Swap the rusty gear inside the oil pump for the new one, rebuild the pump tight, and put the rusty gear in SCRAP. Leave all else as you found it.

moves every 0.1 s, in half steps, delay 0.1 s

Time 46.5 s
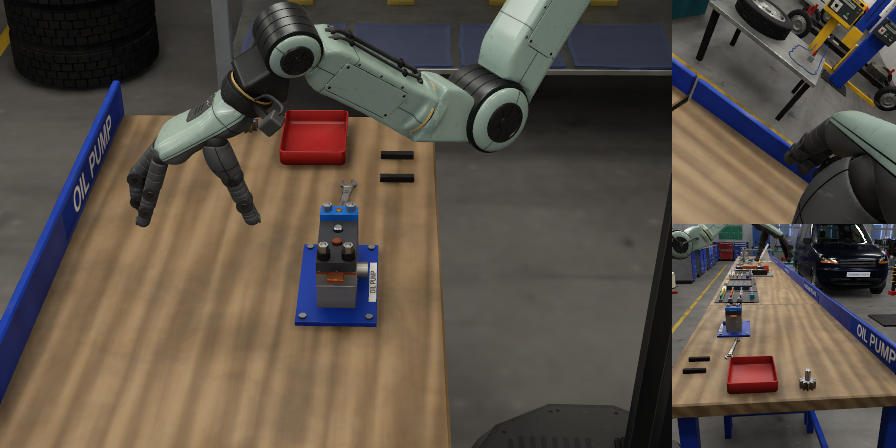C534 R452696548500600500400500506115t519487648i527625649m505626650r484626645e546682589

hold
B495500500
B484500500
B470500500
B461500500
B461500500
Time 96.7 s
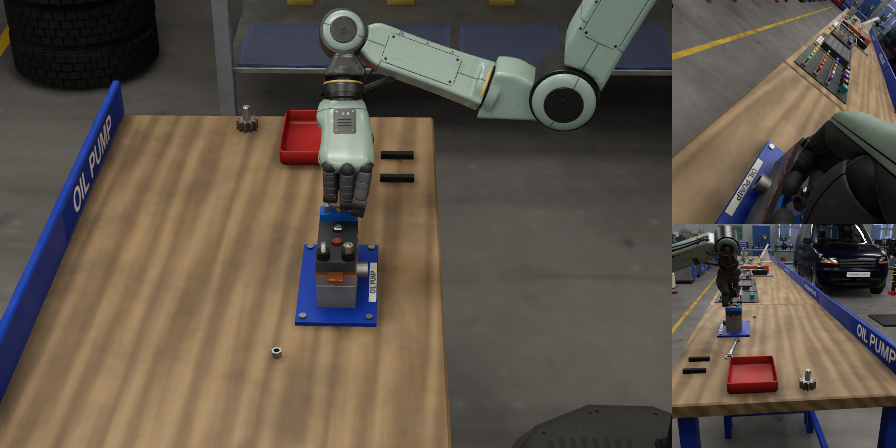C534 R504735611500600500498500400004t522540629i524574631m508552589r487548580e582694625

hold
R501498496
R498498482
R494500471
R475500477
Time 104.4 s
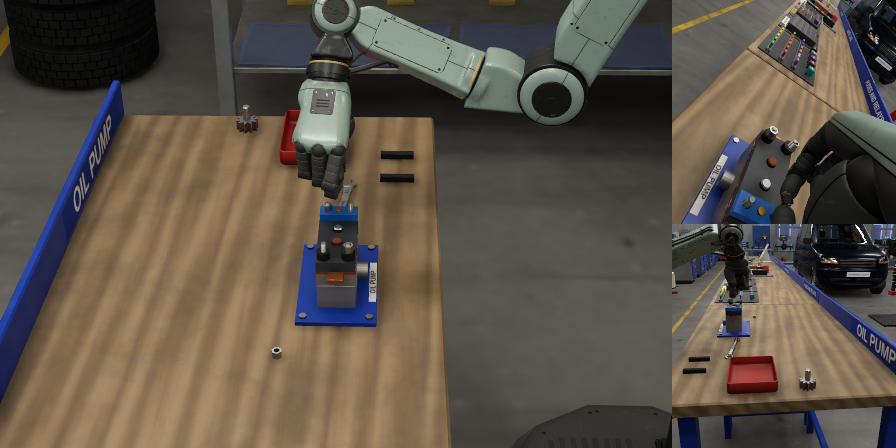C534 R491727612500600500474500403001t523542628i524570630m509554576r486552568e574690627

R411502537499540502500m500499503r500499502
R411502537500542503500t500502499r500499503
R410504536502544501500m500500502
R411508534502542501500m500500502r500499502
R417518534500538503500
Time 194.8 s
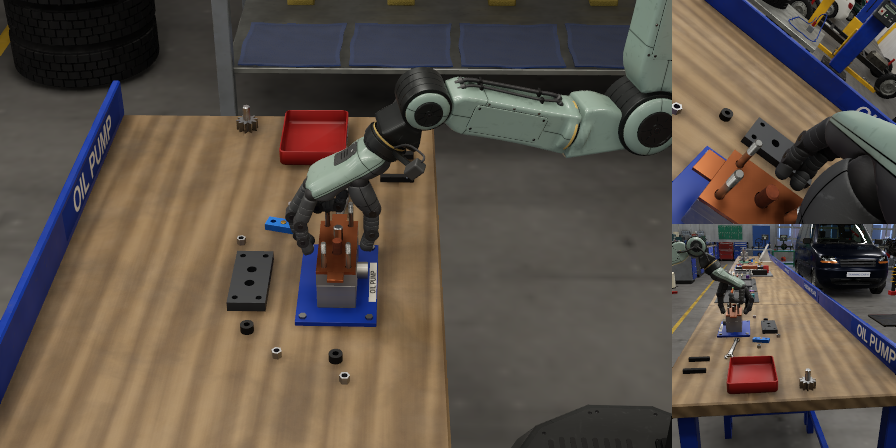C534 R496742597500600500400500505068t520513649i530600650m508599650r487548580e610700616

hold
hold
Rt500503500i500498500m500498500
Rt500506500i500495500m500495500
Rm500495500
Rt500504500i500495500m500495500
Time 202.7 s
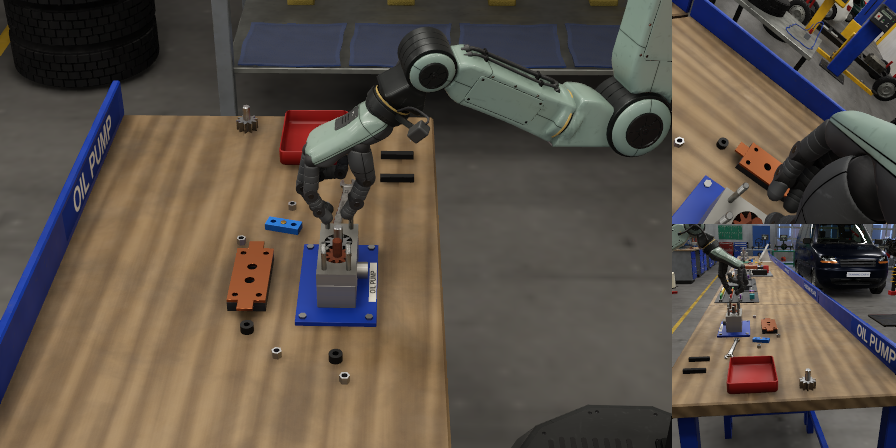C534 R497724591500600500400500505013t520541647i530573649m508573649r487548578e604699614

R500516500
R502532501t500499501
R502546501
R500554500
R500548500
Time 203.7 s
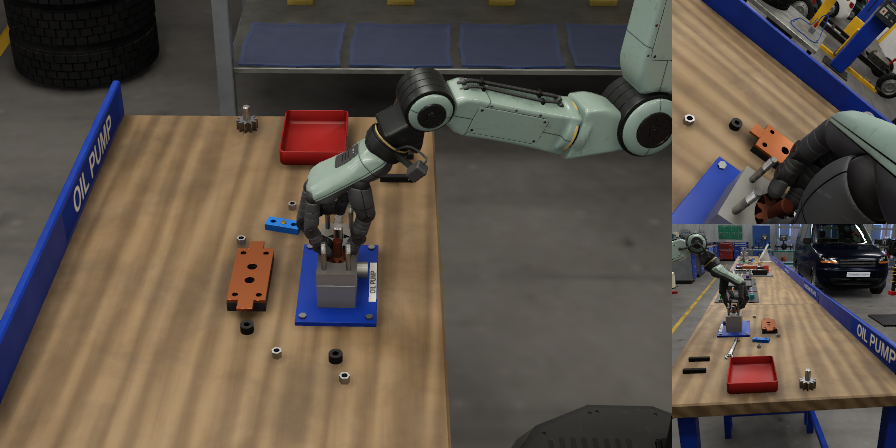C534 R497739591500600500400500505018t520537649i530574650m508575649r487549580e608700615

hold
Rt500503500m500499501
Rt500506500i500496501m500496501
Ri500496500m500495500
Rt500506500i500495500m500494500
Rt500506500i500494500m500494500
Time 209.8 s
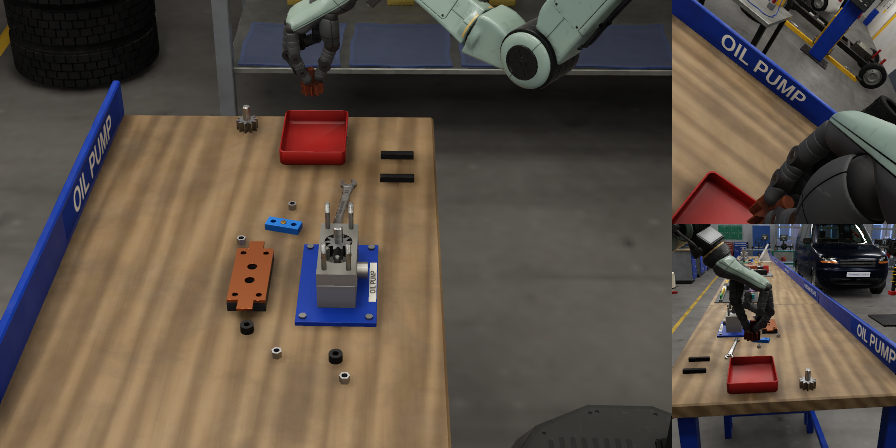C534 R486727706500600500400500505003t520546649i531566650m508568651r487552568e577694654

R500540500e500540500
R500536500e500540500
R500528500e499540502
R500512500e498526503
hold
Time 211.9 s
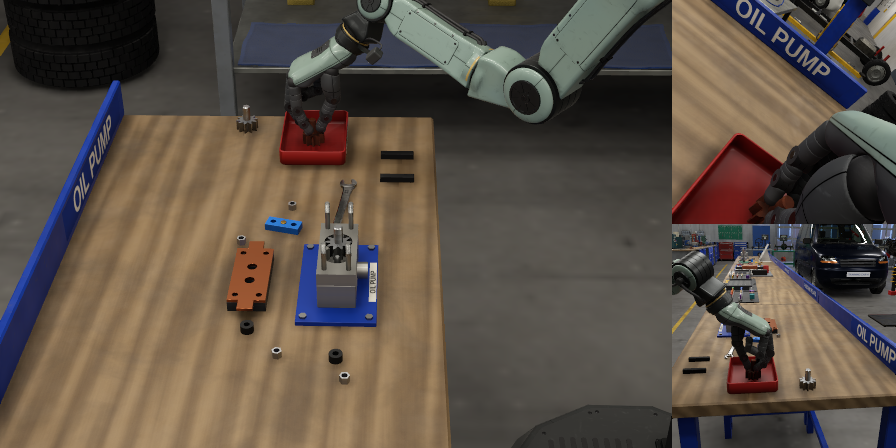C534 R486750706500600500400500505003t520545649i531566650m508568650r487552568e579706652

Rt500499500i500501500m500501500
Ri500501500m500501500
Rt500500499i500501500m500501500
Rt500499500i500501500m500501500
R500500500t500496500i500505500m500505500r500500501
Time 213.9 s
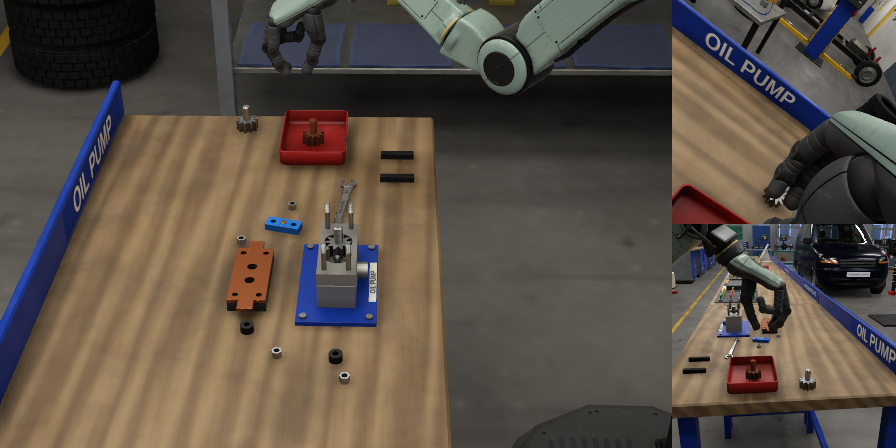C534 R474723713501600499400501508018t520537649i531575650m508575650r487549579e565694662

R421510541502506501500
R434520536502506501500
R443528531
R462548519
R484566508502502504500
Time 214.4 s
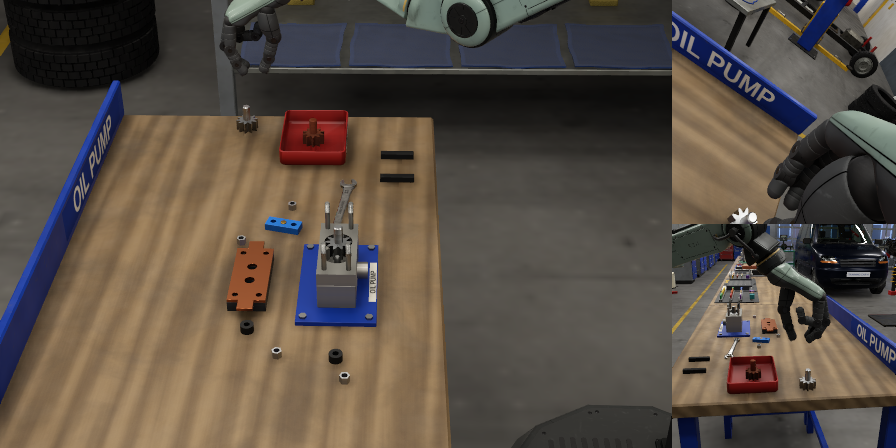C534 R457730722501600499401501511018t520538649i531575650m508575650r487549579e553679670

R499566502
R503550500
R501528498
hold
hold
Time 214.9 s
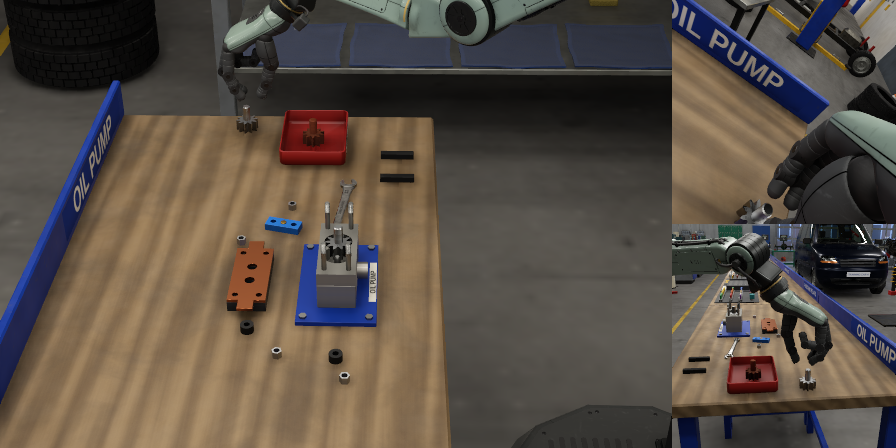C534 R456741722500600500401500512018t520538649i531575650m508575650r487549579e554680669

R500500500
hold
R496506499500502500500
R488516499500506500500
R488526499500508500500
R493534500
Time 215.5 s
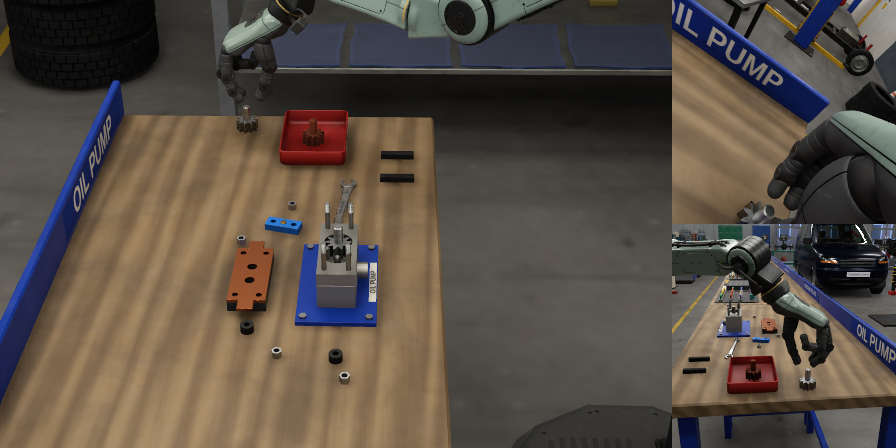C534 R455743722500600500401500515018t520538649i531575650m508575650r487549579e552678669

R498534499
R500526500
R500518500
R500514500
hold
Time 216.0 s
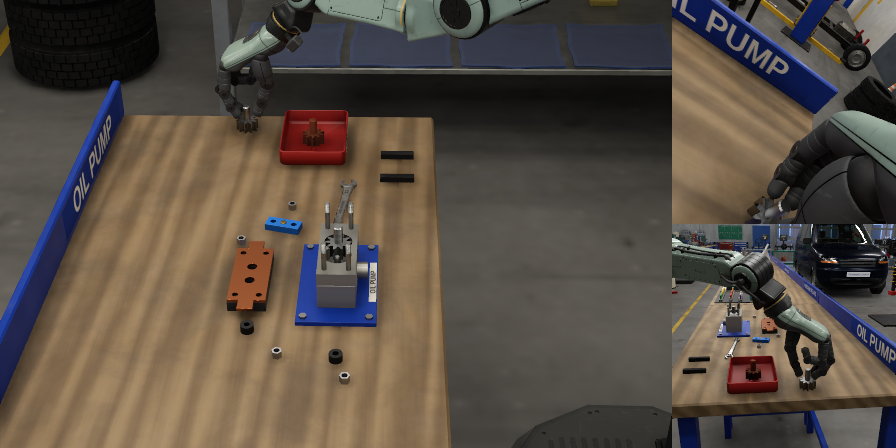C534 R454751722500600500401500516018t520538649i531575650m508575650r487549579e551676670

R500502500
hold
hold
Ri500499500m500499500
Rt500504500i500496500m500496500
Rt500505500i500495500m500495500
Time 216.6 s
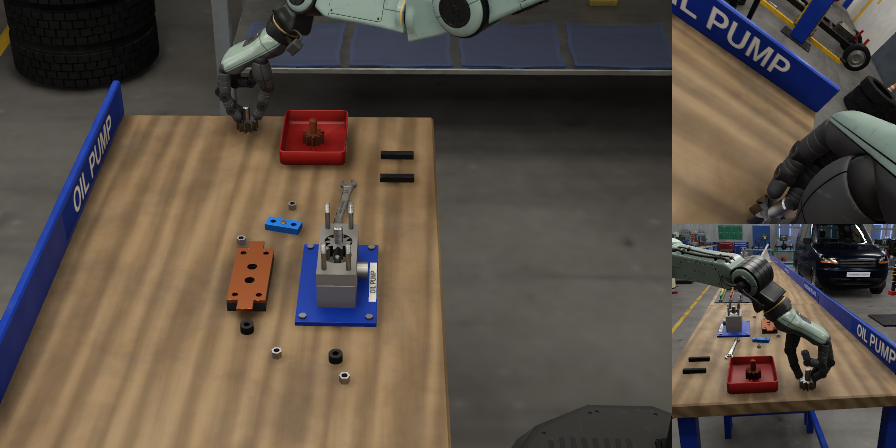C534 R454752722500600500401500516016t520538649i531573650m508574650r487549579e551676670

Rt500505500i500495500m500495500
Rt500504500i500495500m500495500
Rt500504500i500495500m500495500
Rt499500500m500500499
Rt500504499i499498499m500498499
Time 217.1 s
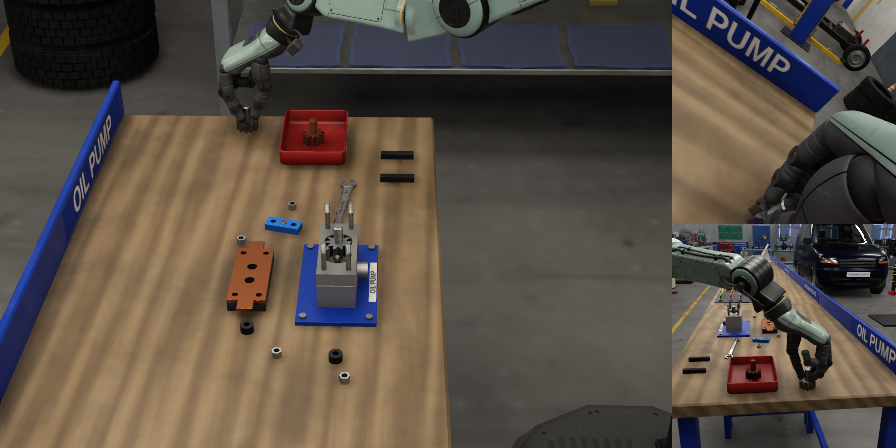C534 R454751722500600500401500516006t520543649i531567651m508569650r487549579e551676670

Rt500508497i499498498m500496498r500500497
Rt501509497r500500496
Rt501507498
Rr500500497
Rt500506498i499497499r500500497
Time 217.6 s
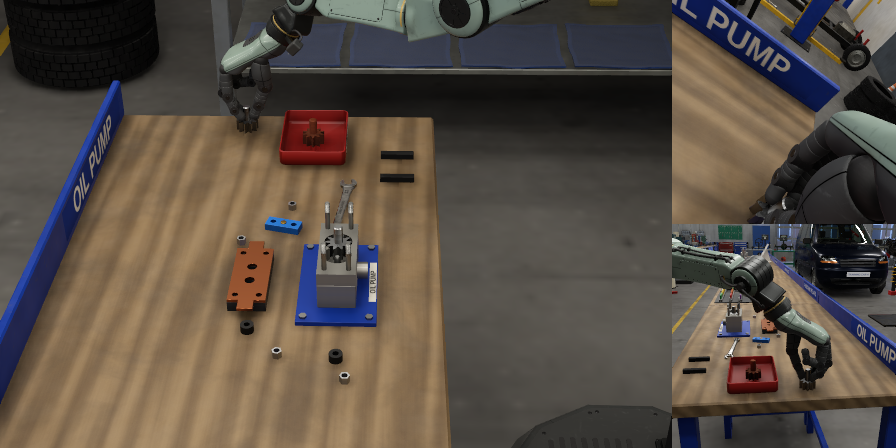C534 R454752722500600500401500516005t520544649i531568650m509568650r487549575e551676670

Rr500500497
Rr500501497
Rt500507498r500501497
R500494500i500496499r500501497e497490500
R500480500r500501497e497478500
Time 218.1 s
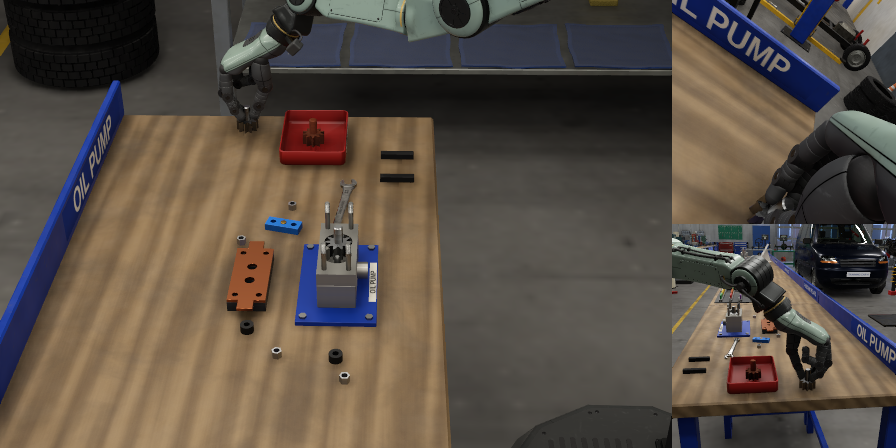C534 R454752722500600500401500516005t520544648i530568650m509568650r487550570e551676670

R500462500t500508498e497464500
R500448500m499495498r500501498e500458500
R501444498t500509497r500501499e501460498
R501446498t500509497i499496499e501460498
R500454500e498456499
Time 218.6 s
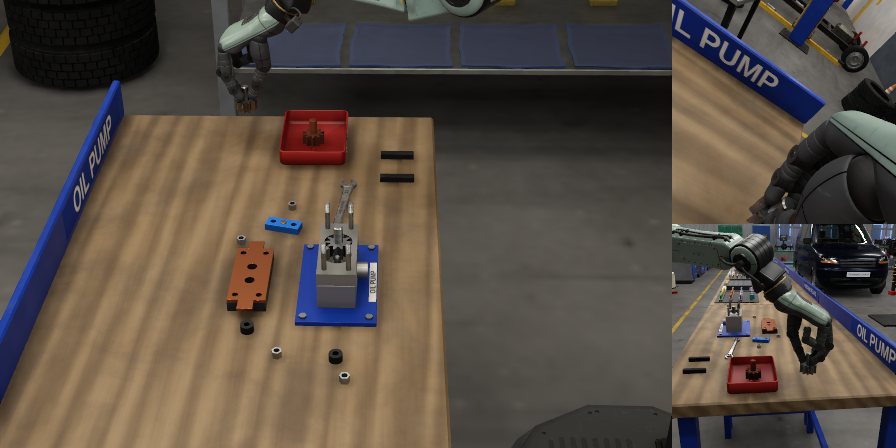C534 R454738722500600500401500516004t520545648i531567650m508568650r487551567e551665669

R500460500e497454500
R500468500e496452502
R500480500e496468502
hold
hold
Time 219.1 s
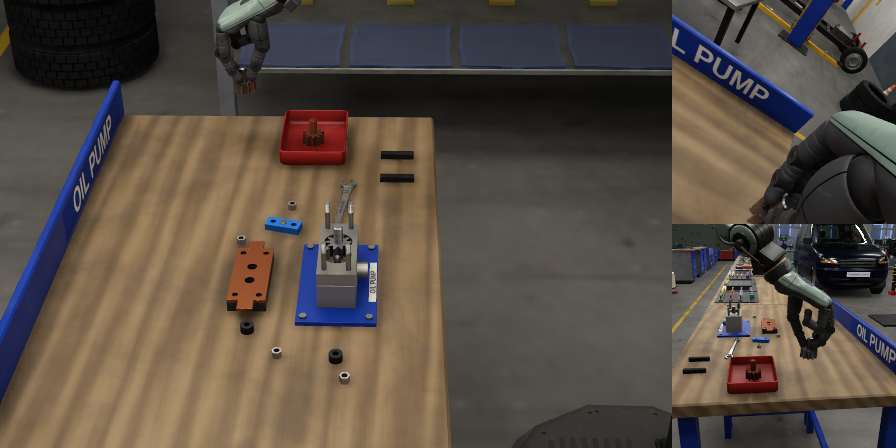C534 R454731722500600500401500516003t520545648i531566650m508568650r487551567e551656670

hold
R500498500
hold
R503494490
R506490477
R513488462
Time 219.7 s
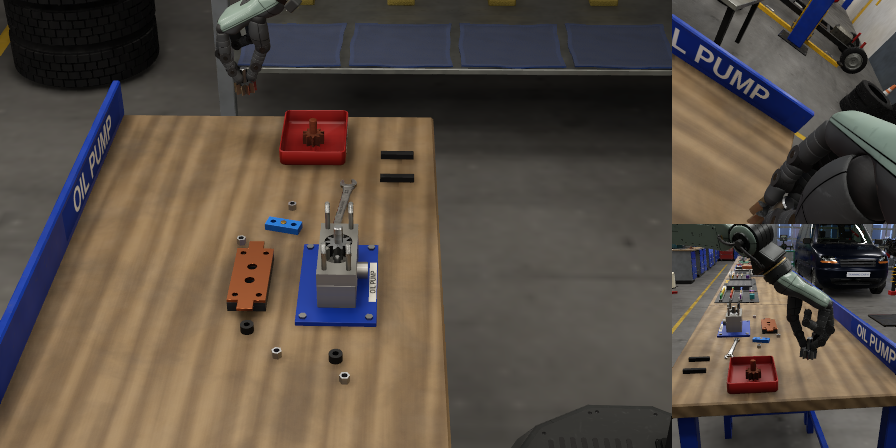C534 R454731721500600500401500516003t520545648i531566650m508568650r487551567e553660667

R517482448
R520478438500498497500
R522476432
R524472426500498500500
R527472418500496500500
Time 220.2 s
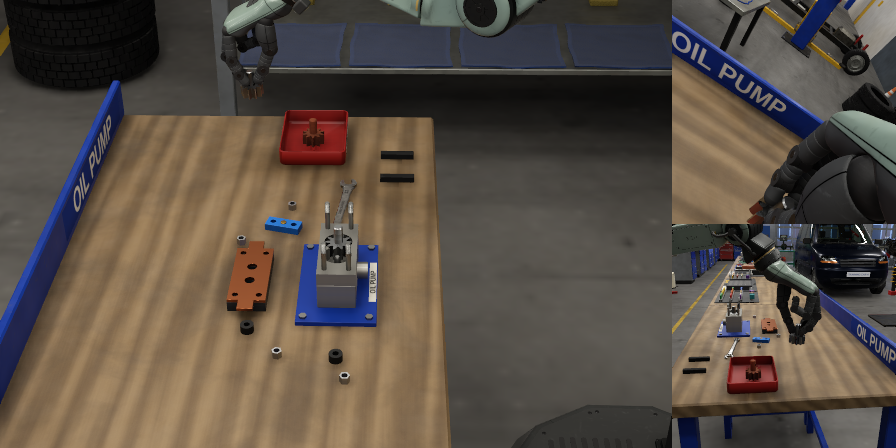C534 R460725705500600501401500516003t520545648i531566650m508568650r487551567e562676654

R529470412498496499500
R528472409
R527476408498498499500
R530484408498496499500
R530492408
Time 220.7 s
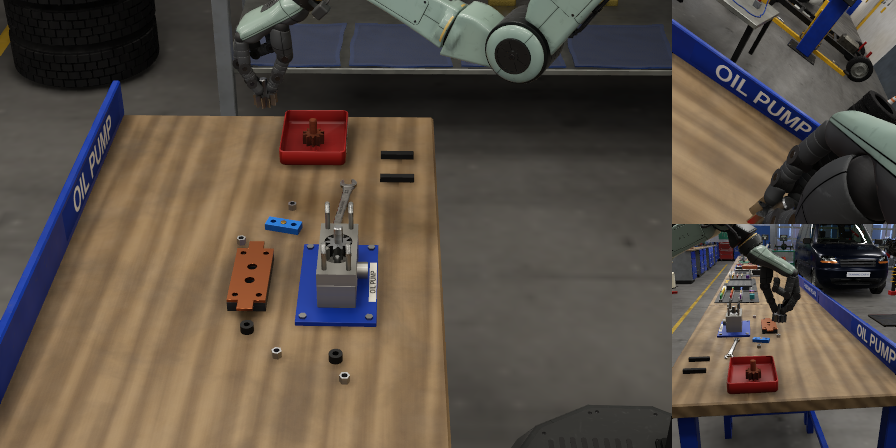C534 R467718681499600501401499513003t520545648i531566650m508568650r487551567e572687641

R530496408
R530498408498496499500
R531498406
R530498408
R530498408498498499500
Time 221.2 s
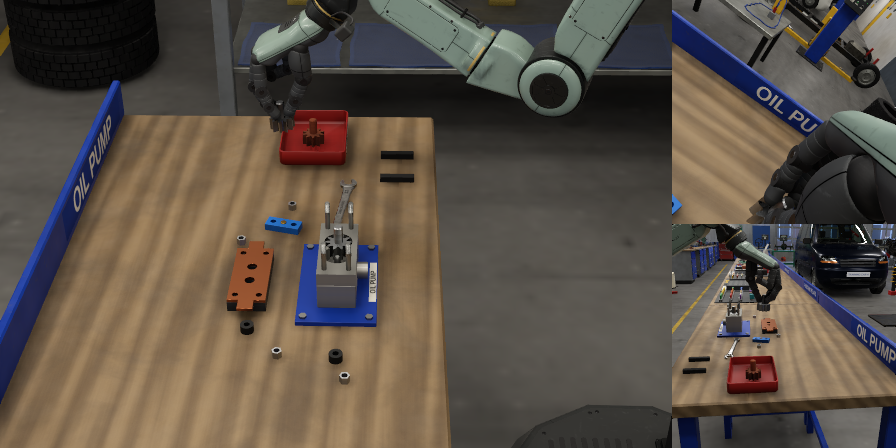C534 R476717655499600500401499511003t520545648i531566650m508568650r487551567e583694629

R530498408498496499500
R530498408t499508497m500494497
R531498406498496499500
R530498408
R530498408
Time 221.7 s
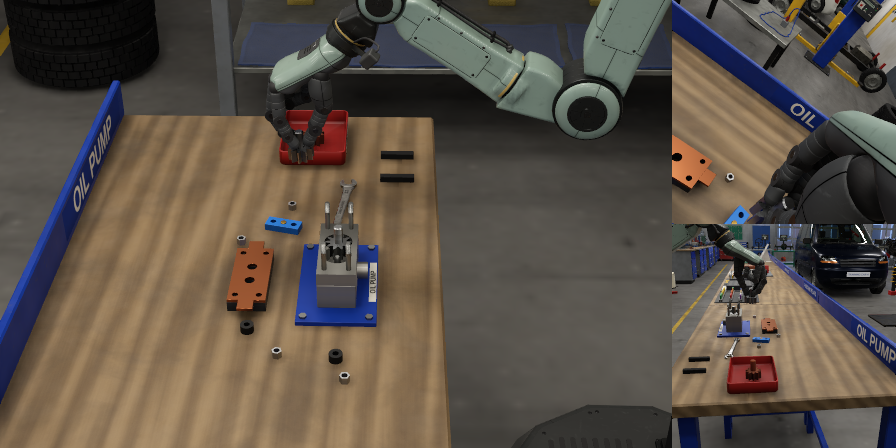C534 R484717629500600500400499508004t520545648i531566650m508568650r487551567e593697620

R530498408498498499500
R531496409498496499500
R531496409
R530500408498496499500
R526514416
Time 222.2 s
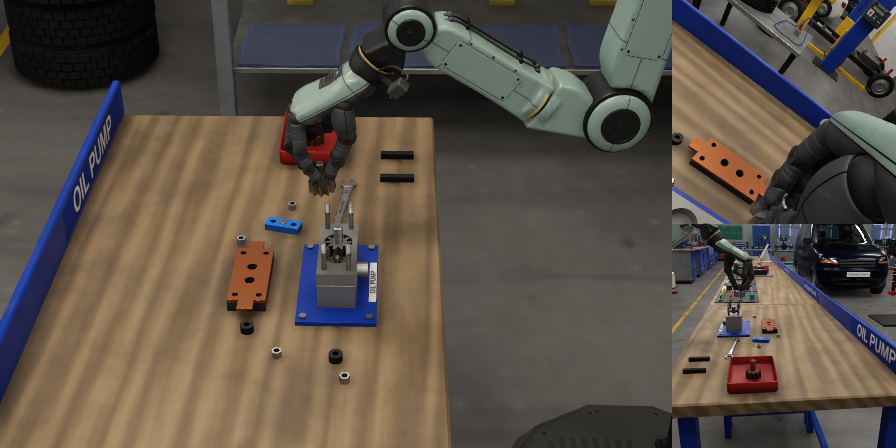C534 R493716603500600500400500506004t520545648i531566650m508568650r487551567e600698615

R523532430500498500500
R514552461
R504562488
R500552500
R500536503
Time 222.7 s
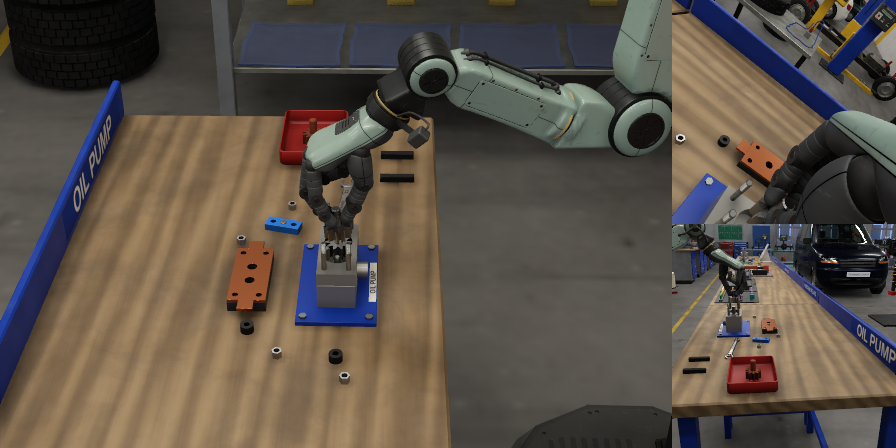C534 R497728591500600501400500505004t520544648i531566650m508568650r487551567e606699615

R500516500
R500504500
hold
hold
R502502501500496500500
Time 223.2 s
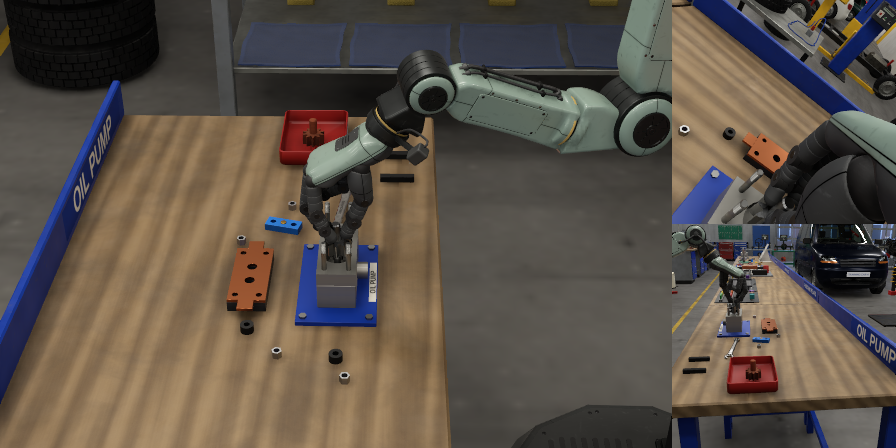C534 R497732591500600500400500505004t520544648i531566650m508568650r487551567e607699615

R502506501500492500500
R502506501500494500500
R500506500
R500506500
R500506500
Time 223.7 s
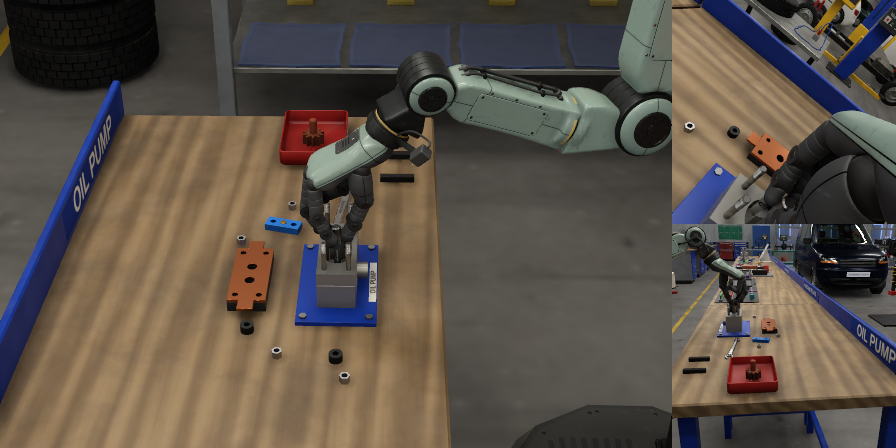C534 R497733591500600500400500501004t520544648i531566650m508568650r487551567e607699615

R500506500
R500504500
hold
R502500501
hold
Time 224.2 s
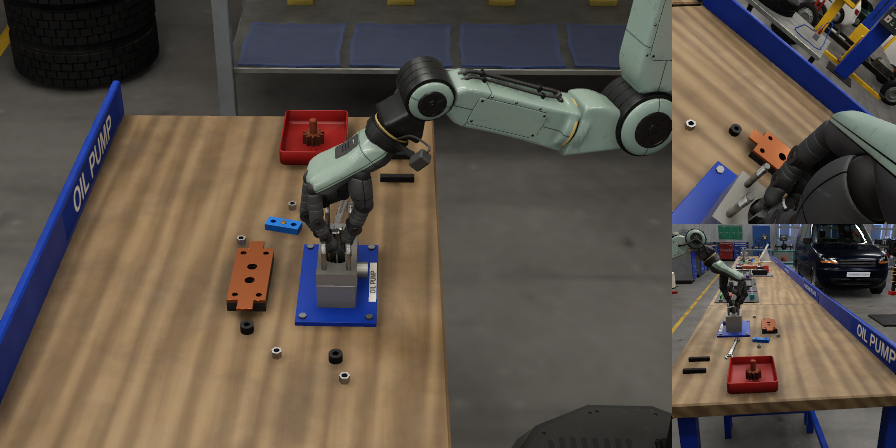C534 R497735591500600500400500501004t520544648i531566650m508568650r487551567e608699615

hold
R500504500
R500510500
R500514500
R500514500
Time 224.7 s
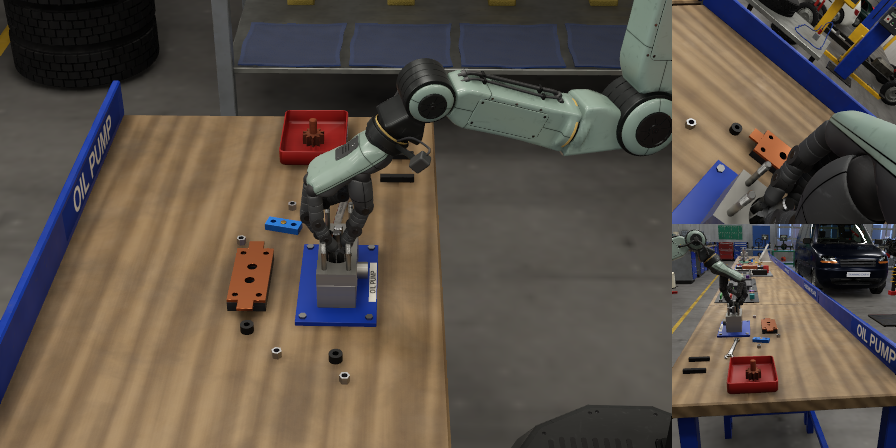C534 R497736591500600500400500501003t520544648i531566650m508568650r487551567e608700615

R500512500
R500510500
R502506501
hold
R500500500
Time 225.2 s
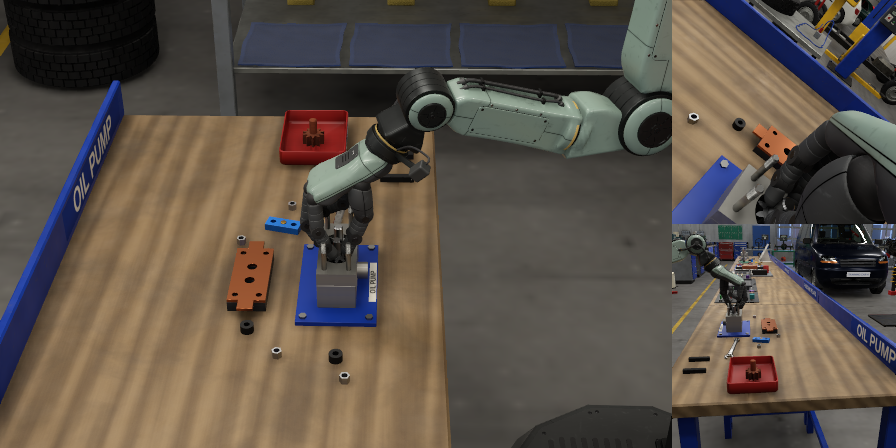C534 R497739591500600500400500501003t520544648i531566650m508568650r487551567e609700616

hold
R500502500t500507498m500496498
Rt500502500i500499500m500499500
Rt500499500i500501500m500501500
hold
Rt500499500i500501500m500501500
Ri500501500m500501500
Rt500497500i500504500m500503500
Rt500494500i500508500m500506500r500499503
Rt500493500i500509500m500506500r500497507
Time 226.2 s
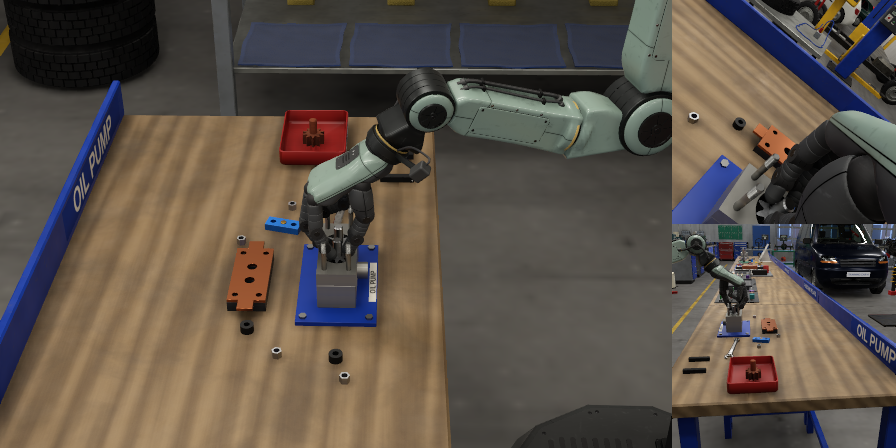C534 R497739591500600500400500501011t520542648i531571650m508572650r487551568e609700616

Rt500492500i500505500m500503500r500498509
Rt500492501r500499507
R500494500t500497501r500500506
R500488500t500502500r500500503
R500478500t500507499i499498500m500498499r500500499
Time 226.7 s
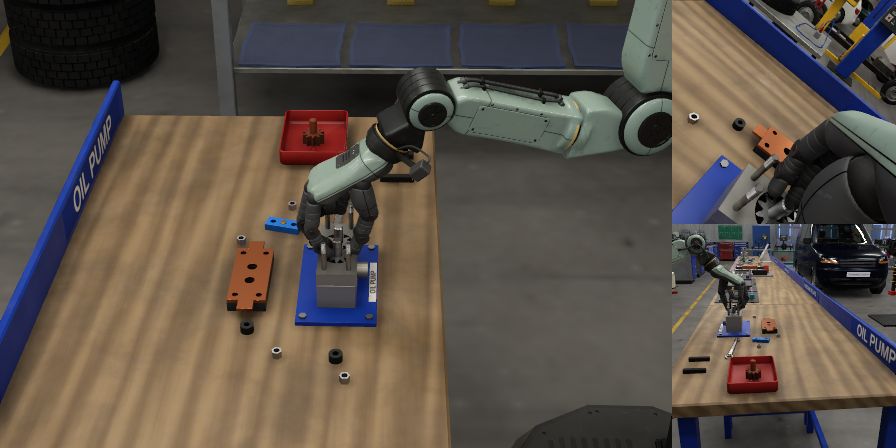C534 R497738591500600500400500501021t520535648i531576650m508575650r487549579e609700616

R500472500t501511498i499496499m500496499r500500496
R500470500t500500501i500499501m500500501r500500501
R500474500t500499500i501500500m500500501r500500502
R500484500t499495501i501502500m500502500r500500503
Ri500501500m500501500
